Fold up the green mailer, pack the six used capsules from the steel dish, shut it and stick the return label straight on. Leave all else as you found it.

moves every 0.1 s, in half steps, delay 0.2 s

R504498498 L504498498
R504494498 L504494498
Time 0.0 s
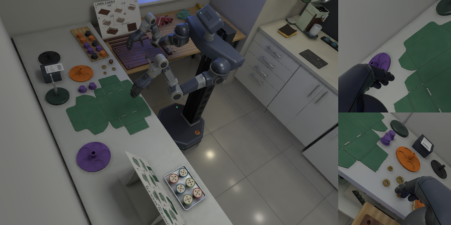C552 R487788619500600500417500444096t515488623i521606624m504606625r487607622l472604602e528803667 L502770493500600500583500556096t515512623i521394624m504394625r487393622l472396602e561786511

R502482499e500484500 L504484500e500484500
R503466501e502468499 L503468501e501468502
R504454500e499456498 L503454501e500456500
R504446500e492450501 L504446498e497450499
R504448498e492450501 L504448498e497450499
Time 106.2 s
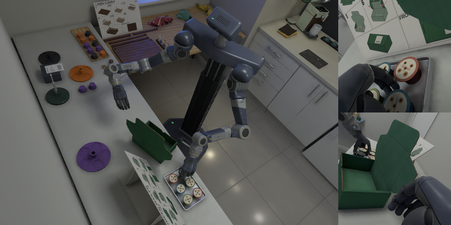C552 R484792478534591476527466410024t515527624i521567625m505566625r487567622l472569609e507782564 L576822385495599487534514593053t515489625i524421625m506421625r490460566l479461560e662784443

Lt500496500i500505500m500505500
L501496502t500501500i500501500m500505500
L501486502m500506500
L503474501t500496499i500502499m500501499r500500499l500500499
L503454501t501489499i500505499m500500499r500500498l500500498e501480482
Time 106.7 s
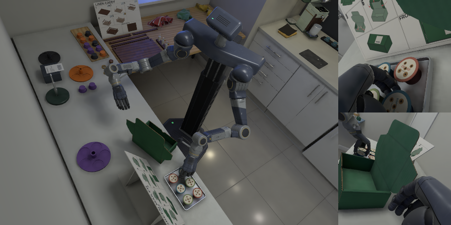C552 R484792478534591476527466410024t515527624i521567625m505566625r487567622l472569609e507782564 L576821385495599487534514593047t515488625i524425626m506428626r490460566l479461560e662784443

L501440502t501485498i499506499m500502498r500500497l500500497e499474477
L501456502t501489499m500504499r500500497e497482484
Lt500491499i499507499m500507498r500500497l501500497e497494493
Lr500500497
L503500501m500507499r500500497l501499498
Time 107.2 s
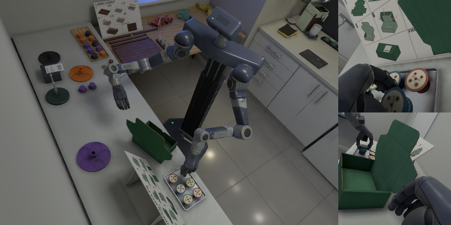C552 R484792478534591476527466410024t515527624i521567625m505566625r487567622l472569609e507782564 L576811385495599487534514593039t516482624i523428625m506428625r490460562l479461556e662780439

Li500505500m500506499r500500497l500500498
hold
L505482517500502500500t500490499r500499497l500500498
L508450544500508500500
L510442553498518501500
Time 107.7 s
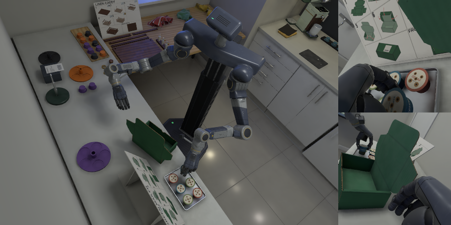C552 R484792478534591476527466410024t515527624i521567625m505566625r487567622l472569609e507782564 L577810387495599487534513593038t515482624i524429625m506429625r491460558l479460553e663780439

L508460540500530500500r499499499l500499499e530486500
L503478532500536500500e532484499
L493486534500538500500
L478490544502538499500r500498499l500499499
L463492562502538499500
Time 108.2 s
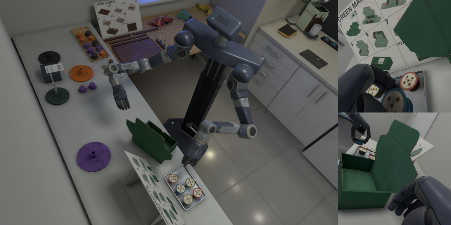C552 R484792478534591476527466410024t515527624i521567625m505566625r487567622l472569609e507782564 L577800398492599488558514580038t515482624i524429625m506429625r490459557l478459552e670777440

L448494577500538500500e482494488
L439496585501534502500e471494484
L431496582501528502500e452494479
L423498574500520500500e433496477
L416500567500512500500e417496479
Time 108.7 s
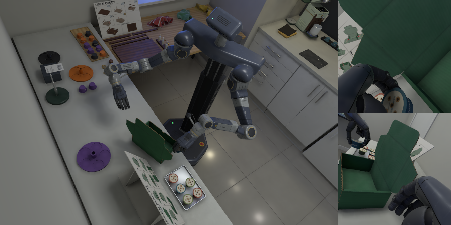C552 R484791478534591476527466410024t515527624i521567625m505566625r487567622l472569609e507782564 L562799418489599492581514557038t515482624i524429625m506429625r490457556l478458551e664776436

L410502563e406494484
L408502559e400494491
L409502557e399490498
L411504556e400488506
L411508556e403488513
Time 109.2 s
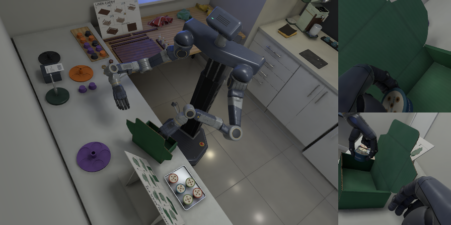C552 R484792478534591476527466410024t515527624i521567625m505566625r487567622l472569609e507781564 L536800435489599493584513553038t515482624i524429625m506429625r490457556l478458551e638773433

L429532543e430500519
L460566524e471520523
L485584506e500532524
L499582498e511532519
L504566498e511524515
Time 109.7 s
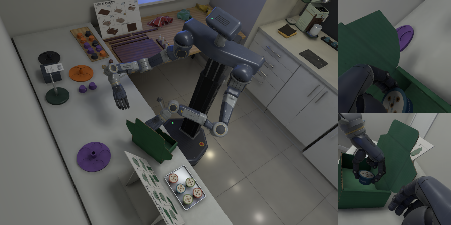C552 R484792478534591476527466410024t515527624i521567625m505566625r487567622l472569609e507782564 L520812444489599493584513553038t515482624i524429625m506429625r490457556l478458551e623775438

L504544498
L504522498
L504508500
hold
hold
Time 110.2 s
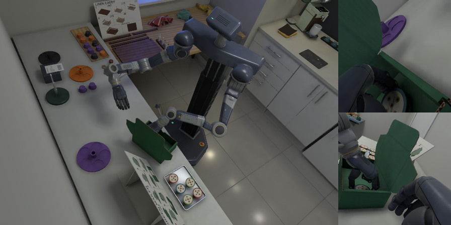C552 R484792478534591476527466410024t515527624i521567625m505566625r487567622l472569609e507782564 L520823444489599493584514553038t515482624i524429625m506429625r490457556l478458551e625779440

hold
hold
L504498498
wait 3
Lt500495499i499503499m500503499
L503496501t501500500i500501500m500501500
Lt500501500i500498500m500498500
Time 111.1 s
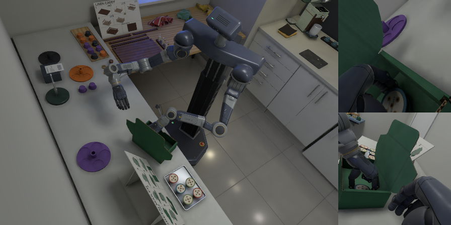C552 R484792478534591476527466410024t515527624i521567625m505566625r487567622l472569609e507782564 L520823443489599493584514553038t515482624i524429625m506429625r490457556l478458551e625779440

Lt500502500i500497500m500497500
Lt500503500i500496500m500496500
Lt500508500i500490500m500491500r500501502l500501501
Lt500515500i500483500m500483500r500503503l501503503
Lt500511500m500485500r500501505l501502505
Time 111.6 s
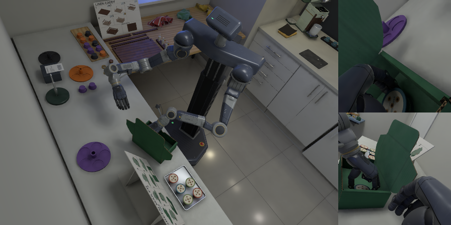C552 R484792478534591476527466410024t515527624i521567625m505566625r487567622l472569609e507782564 L520823444488599493584514553046t515486624i524424625m506425625r490457556l478458551e625779440

Li500492500r500501504
Ll500500502
Lr500500502l500500502
Lr500500502
Lr500500502
Lr500500502l500500502
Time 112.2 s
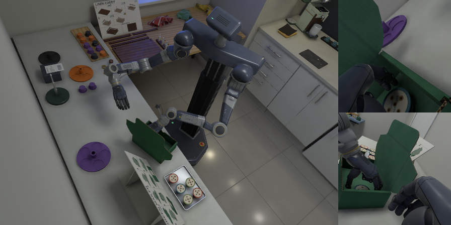C552 R484792478534591476527466410024t515527624i521567625m505566625r487567622l472569609e507782564 L520823444489599493584514553076t515499624i524408626m506408625r490459563l478461557e625779440

Lr500500502
Lr500500502
L503496501l501500501
hold
L502472499
L502430499
L513406494e495464474
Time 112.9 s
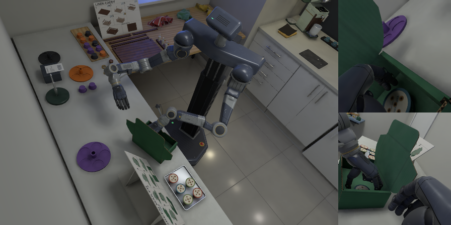C552 R484792478534591476527466410024t515527624i521567625m505566625r487567622l472569609e507782564 L520821444488599493584514553076t515499624i524408626m506408625r490459566l479461559e625779440

L531412487e513466470
L555436472e541482474
L579466457e573502482
L593484447e593510488
L596490445e599510497
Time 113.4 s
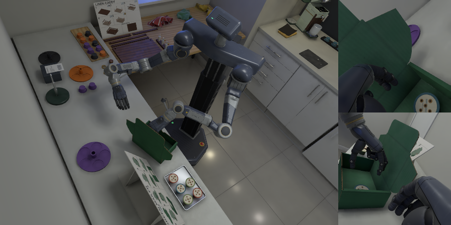C552 R484792478534591476527466410024t515527624i521567625m505566625r487567622l472569609e507782564 L531802437488599492584514553075t515499624i524408626m506408625r490459566l479461559e633773433

L596490445e597506504
L594490446e595504509
L590492441e591498513
L585496435e583494516
L579498425e573490517
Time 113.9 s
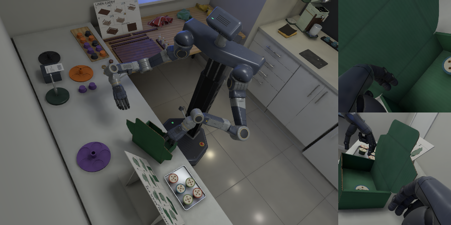C552 R484792478534591476527466410024t515527624i521567625m505566625r487567622l472569609e507782564 L557799422488599492584514553075t515499624i524408626m506408625r490459566l479461559e661775435

L571500417e560486513
L554504409e538482503
L530508402e510480489
L499512402500498500500e481478476
L470518411e453480468
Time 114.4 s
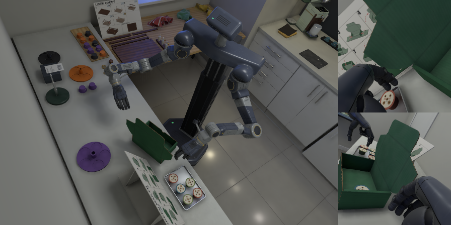C552 R484792478534591476527466410024t515527624i521567625m505566625r487567622l472569609e507782564 L573800398488599493584514553075t515499624i524408626m506408625r490459566l479461559e674771437

L459528426e444488472
L462542442e449498483
L469552459e455506491
L477560471e460512498
L486548482
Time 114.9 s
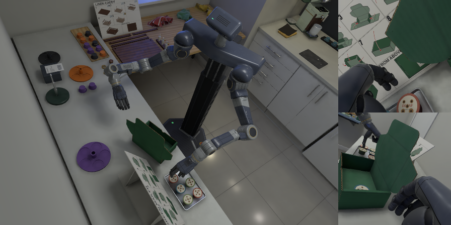C552 R484792478534591476527466410024t515527624i521567625m505566625r487567622l472569609e507782564 L564809378489599493584513553075t515499624i524408626m506408625r490459566l479461559e662769431

L495524493
hold
hold
hold
hold
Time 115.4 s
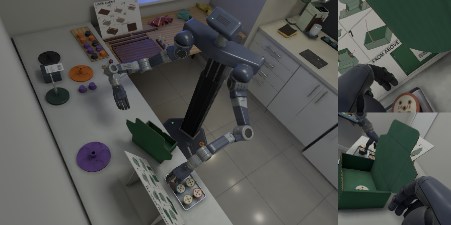C552 R484792478534591476527466410024t515527624i521567625m505566625r487567622l472569609e507782564 L562816375488599493583514553075t515499624i524408626m506408625r490459566l479461559e658770431

hold
L499498503
hold
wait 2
L499520503t500493500i500504500m500505500
L497538503
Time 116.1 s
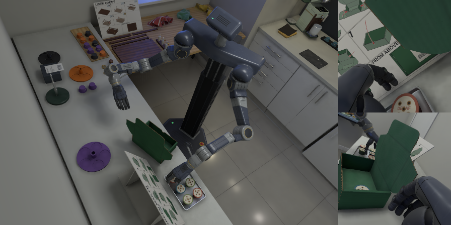C552 R484792478534591476527466410024t515527624i521567625m505566625r487567622l472569609e507782564 L562816376488599493583514553075t515499624i524408626m506408625r490459566l479461559e658770431

L497530503t500494500i500504500m500505500
L499512503t500495500i500504500m500505500
Lt499495500i500504500m500505500
Lt499495500i500504500m500505500
Lt500496500i500504500m500505500
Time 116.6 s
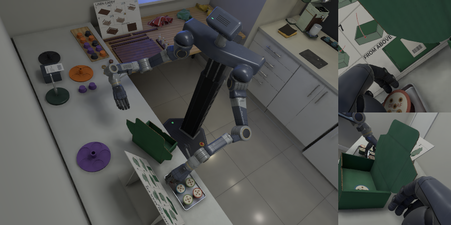C552 R484792478534591476527466410024t515527624i521567625m505566625r487567622l472569609e507781564 L561822376489599493583514553059t515489624i524415626m506416625r490459566l479461559e657773433

Lt500496500i500504500m500505500
Lt500496500i500505500m500505500
Lt500501500i500505500m500505500
Li500505500m500499500
L503496501i500506500
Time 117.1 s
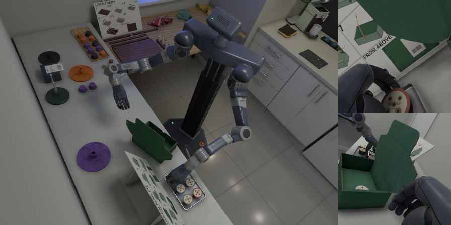C552 R484792478534591476527466410024t515527624i521567625m505566625r487567622l472569609e507782564 L561822376488599493583514553047t515485624i524421626m506424625r490459566l479461559e657773433

L503486501i500506500
L503474501t500497500i500501500m500502500
L501452502t501491499i499501499m500505499r500500499l500500499
L501440502t501487499i499503499m500506499r500500497l500500497e504472483
L503458501i499506499m500505499l501500497
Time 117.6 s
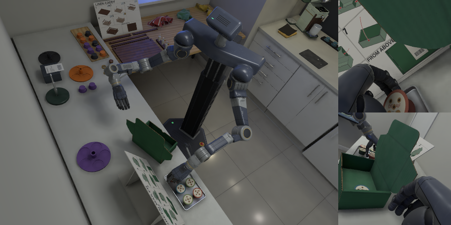C552 R484792478534591476527466410024t515527624i521567625m505566625r487567622l472569609e507782564 L561816376488599493583514553046t515485624i524425626m506424625r490459566l479461559e657771432

L503484501t500491499i500508499m500506499r500500497
Lm500507499r500500497l501499498
Lt500491499l500500498
L505494507r500500497l500500498
L518470527l500500498
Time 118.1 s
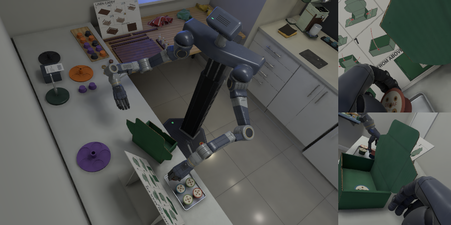C552 R484792478534591476527466410024t515527624i521567625m505566625r487567622l472569609e507782564 L561811376488599493583514553038t515481624i524429625m507427625r490459561l479460555e658768430

L536448552i499505499r500499497l500499498
L548450571e558502519
L550466581e557510526
L539480590r499499498l500499499e545516529
L517488595e528518525
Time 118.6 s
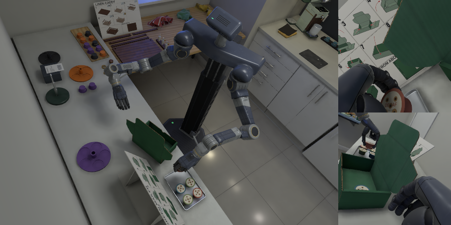C552 R484791478534591476527466410024t515527624i521567625m505566625r487567622l472569609e507782564 L570801390488599492583514553038t515481624i524429625m507427625r490459558l479460552e671770435

L486492593502502499500e498516510
L460494589e470514496
L442496584e448512485
L433498577e435508480
L425500567e421502479
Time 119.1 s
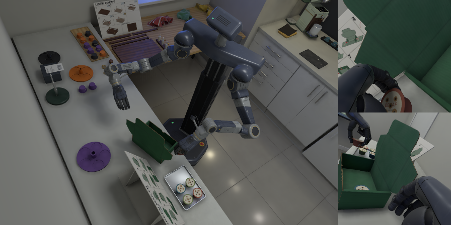C552 R484792478534591476527466410024t515527624i521567625m505566625r487567622l472569609e507782564 L565799414488599493584514553038t515481624i524429625m507427625r490458556l478459552e668774437

L417502555e413498481
L414504548e408494483
L414504544e408492489
L418516537e415496500
L428534531e431504508
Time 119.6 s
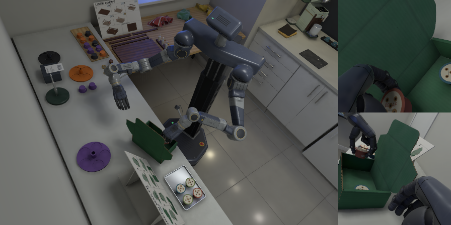C552 R484792478534591476527466410024t515527624i521567625m505566625r487567622l472569609e507781564 L541800429489599493584513553038t515481624i524429625m507427625r490458556l478459552e644773432

L458558518e466518517
L487576506e497530523
L501576497e510532522
L503562497e510524518
L502544499
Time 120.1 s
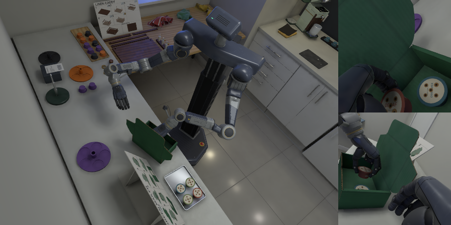C552 R484792478534591476527466410024t515527624i521567625m505566625r487567622l472569609e507782564 L530816433489599493584513553038t515481624i524429625m507427625r490458556l478459552e636778436

L503528501
L503514501
L503502501
hold
hold
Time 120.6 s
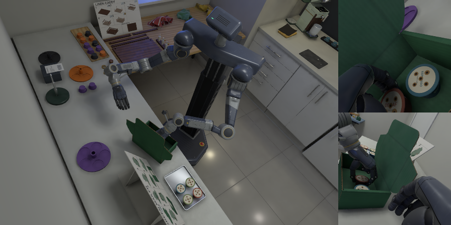C552 R484792478534591476527466410024t515527624i521567625m505566625r487567622l472569609e507781564 L530823433488599493584514553038t515481624i524429625m507427625r490458556l478459552e637781439

Lt500490499i500504500m499506498r500499499l500499499
hold
hold
L504498498t499494499i499503500m500504499
hold
Lr500500501
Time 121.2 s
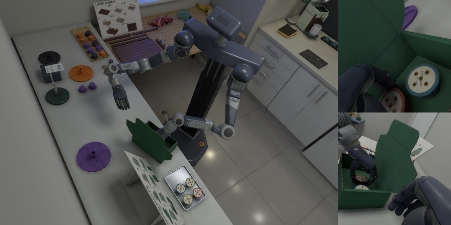C552 R484792478534591476527466410024t515527624i521567625m505566625r487567622l472569609e507781564 L530823433488599493584514553038t515481624i524429626m506427625r490457555l478458551e637781439

Lt500493499
hold
Lt500496500i500501500m500502500
Lt500501500i500501500m500501500r500500499
Lt500502500i500499500m500499500
Lt500503500i500497500m500497500
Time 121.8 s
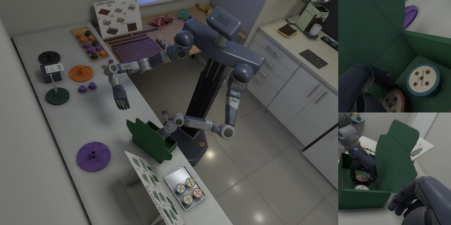C552 R484792478534591476527466410024t515527624i521567625m505566625r487567622l472569609e507781564 L531823433488599493584514553040t514482624i524428626m506427625r490457556l478458551e637781439

Lt500503500i500495500m500496500
Lt500507500i500489500m500492500r500501502l500501501
Lt501514500i500483499m500485500r500502506l501502505
Li500486499m500486500r500501505l500501504
Lt501507500l500500504
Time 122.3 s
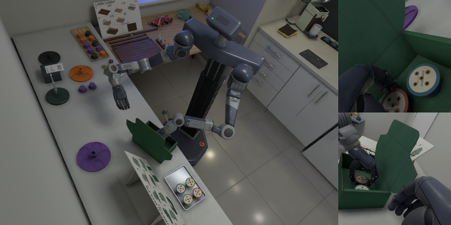C552 R484792478534591476527466410024t515527624i521567625m505566625r487567622l472569609e507781564 L531823433488599493584514553060t514491624i524416626m506417625r490459558l478459552e637781439

Lr500500502l501501504
Lr500500502
Lr500500502l501501503
Lr500500502
L503498501r500500502
hold
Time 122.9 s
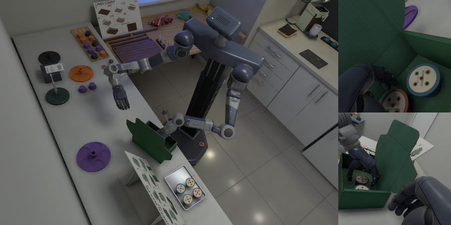C552 R484792478534591476527466410024t515527624i521567625m505566625r487567622l472569609e507781564 L531823433488599493584514553075t515498624i524408625m506408625r490459565l479461559e637781439

Lr500501501
L503496501r500501501
hold
L503472501
L503430501
L512408497e495462469
L528410490
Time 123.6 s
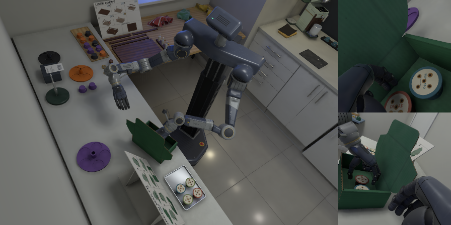C552 R484792478534591476527466410024t515527624i521567625m505566625r487567622l472569609e507781564 L531816433488599493584514553075t515498624i524408625m506408625r490460566l479461559e637779437

L556432478
L583462466
L597482458e593502503
L601488456500498500500e595500509
L596490450500492500500e585500516
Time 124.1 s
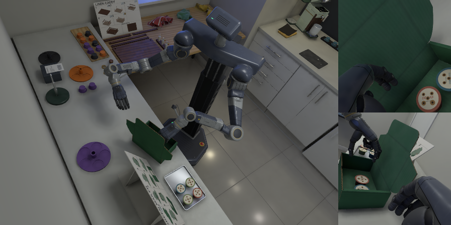C552 R484791478534591476527466410024t515527624i521567625m505566625r487567622l472569609e507782564 L547800426488599493584514553075t515498624i524408625m506408625r490460566l479461559e651775433

L587494439502484499500e570502520
L577496430501474497500e552502519
L568500425499468498500e535502515
L558504423499464498500e522502510
L549504422500462500500e509502505
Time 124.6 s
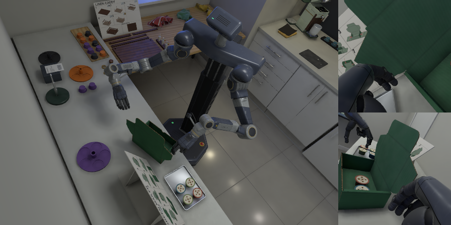C552 R484791478534591476527466410024t515527624i521567625m505566625r487567622l472569609e507781564 L570799408490599491573514567075t515498624i524408625m506408625r490460566l479461559e670776439

L542504425500462500500e497500499
L533508429500462500500e489500494
L525510431497462499500e480498489
L520516430497464499500e475498487
L517526434500470500500e476500491
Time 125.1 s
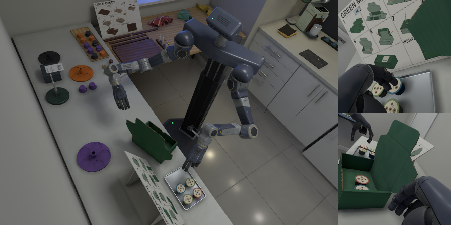C552 R484792478534591476527466410024t515527624i521567625m505566625r487567622l472569609e507782564 L581801387494599488544514589075t515498624i524408625m506408625r490460566l479461559e669776438

L517540443500478500500e481504497
L514552452498486501500e486510504
L512558462e491514508
L509546476e494510507
L505520491
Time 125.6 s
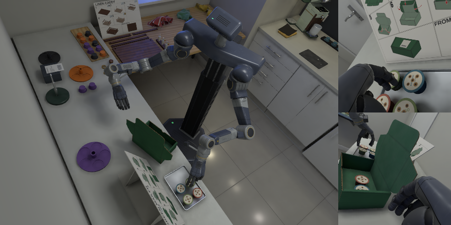C552 R484791478534591476527466410024t515527624i521567625m505566625r487567622l472569609e507782564 L585813372496599487527514595075t515498624i524408625m506408625r490460566l479461559e665778438

hold
hold
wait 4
L499498503
hold
hold
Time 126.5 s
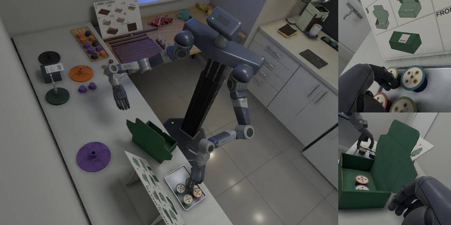C552 R484792478534591476527466410024t515527624i521567625m505566625r487567622l472569609e507782564 L585816371496599487527514595075t515498624i524408625m506408625r490460566l479461559e665778439

hold
L507520501t500495500i500506500m500505500
L512538502
L510530502t500495500i500506500m500505500
L503512503t500495500i500506500m501505500
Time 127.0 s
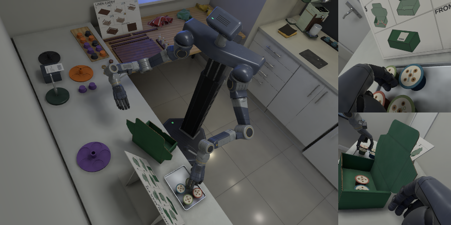C552 R484792478534591476527466410024t515527624i521567625m505566625r487567622l472569609e507782564 L586820371496599487527514595068t515495624i524413625m506412625r490460566l479461559e665780441

Lt500495500i500506500m501505500
L501500502t500495500i500505500m500505500
Lt500495500i500505500m500505500
Lt500496500i500505500m500505500
Lt500496500i500505500m500505500
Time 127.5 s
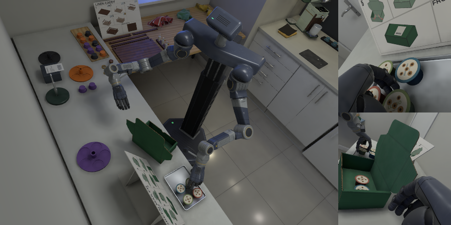C552 R484792478534591476527466410024t515527624i521567625m505566625r487567622l472569609e507781564 L586822371496599487527514595052t515488624i524421625m506419625r490460566l479461559e665781441

Lt500501500i500499500m500505500
Lt500501500i500499500m500505500
L503496501m500505500
L503486501m500506500
L501472502m500506500
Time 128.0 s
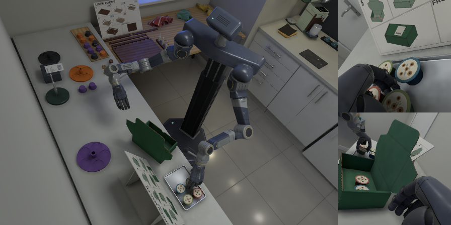C552 R484792478534591476527466410024t515527624i521567625m505566625r487567622l472569609e507782564 L586822371496599487527514595048t515487624i524423625m506427626r490460566l479461559e665781441

L501452502t500496500i500501500m500501499
L501440502t500491500i499503500m500501499r500500499l500500499e501474478
L501460502t501487499i499505500m500503499r500500497l500500497
L503486501m500506498
Lt500489498i500507499m500509497r500500497l501499497
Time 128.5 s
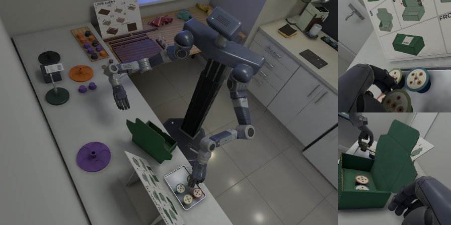C552 R484792478534591476527466410024t515527624i521567625m505566625r487567622l472569609e507782564 L586811371496599486527514595042t515483624i523424625m506428625r490460564l479461558e666777438

Lr500500497
L499494507m499508498l501499498
L491468534500504500500t500489499r500500497l500500498
L483444566500512500500
L481450578500522500500i499504500r500499497l500500498
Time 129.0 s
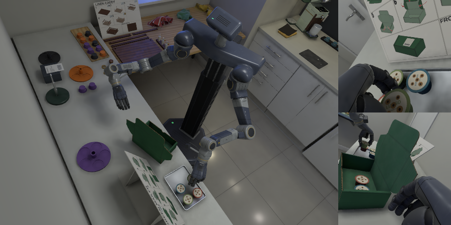C552 R484792478534591476527466410024t515527624i521567625m505566625r487567622l472569609e507782564 L585808374496599487528514595040t515483624i524427625m506430625r490460560l479460554e666777438

L479468579500532500500e519494503
L477484578502538499500
L475490574502540499500r499499499l500499499
L466492573500538500500t500490499i500504499m500506499
L459492577500538500500t500491499i500503499r500499499l500499499e496496495
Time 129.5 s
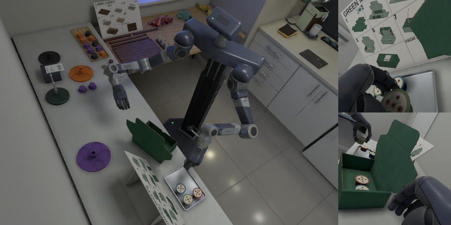C552 R484792478534591476527466410024t515527624i521567625m505566625r487567622l472569609e507782564 L579800395492599488555514582040t515483624i523426626m506430625r490459557l479459552e671776440

L448494581502538499500t500492499r500498499e486492487
L442496582500538500500t500491499e473492483
L431498578500534500500t499492499e458494479
L422500571501526502500e440494476
L413508557501516502500e423496479
